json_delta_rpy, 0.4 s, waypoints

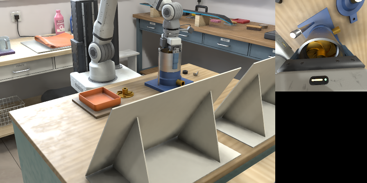R 509 126 119, -1 -1 -100, 97 -23 0, 98. Camera 1540 -668 532, -79 48 -39, 52 85 0

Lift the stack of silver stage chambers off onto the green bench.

{"arm": {"position": {"x": 7.7, "y": -2.1, "z": 118.8}, "rotation": {"roll": 0.1, "pitch": -0.1, "yaw": 0.0}, "grip": 0.78}}
